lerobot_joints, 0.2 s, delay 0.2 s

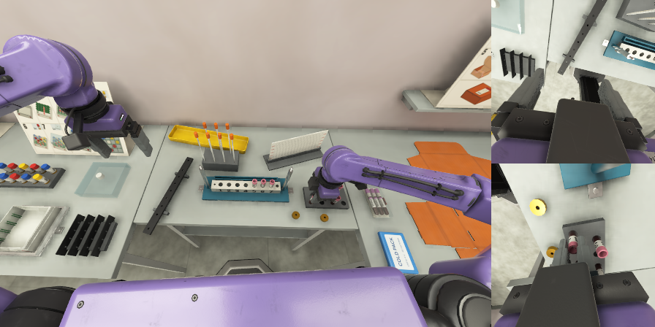R joints 90 76 73 133 -74 -93 1, 361 -257 65, 0 0 -100, 100 -8 0, 17. L joints 152 64 45 118 -27 -111 81, 415 283 291, 0 0 -100, 0 -100 0, 94. Torso joints 805. Base. Head -3 56. Camera 121 -3 648, 56 -3 -83, -5 -100 0
{"right_j1.pos": 90.2, "right_j2.pos": 75.9, "right_j3.pos": 72.7, "right_j4.pos": 133.5, "right_j5.pos": -74.3, "right_j6.pos": -92.9, "right_j7.pos": 1.2, "right_grip.pos": 18, "left_j1.pos": 151.9, "left_j2.pos": 64.1, "left_j3.pos": 45.2, "left_j4.pos": 118.2, "left_j5.pos": -27.1, "left_j6.pos": -111.3, "left_j7.pos": 80.5, "left_grip.pos": 100, "t1.pos": 804.5, "forward.pos": 0.0, "left.pos": 0.0, "turn_left.pos": 0.0, "pan.pos": -2.7, "tilt.pos": 56.1}

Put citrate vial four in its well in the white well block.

{"right_j1.pos": 96.4, "right_j2.pos": 68.5, "right_j3.pos": 76.9, "right_j4.pos": 136.4, "right_j5.pos": -62.6, "right_j6.pos": -100.6, "right_j7.pos": 13.5, "right_grip.pos": 13, "left_j1.pos": 151.8, "left_j2.pos": 64.1, "left_j3.pos": 45.2, "left_j4.pos": 118.0, "left_j5.pos": -27.1, "left_j6.pos": -111.4, "left_j7.pos": 80.4, "left_grip.pos": 100, "t1.pos": 804.0, "forward.pos": 0.0, "left.pos": 0.0, "turn_left.pos": 0.0, "pan.pos": -2.7, "tilt.pos": 56.0}
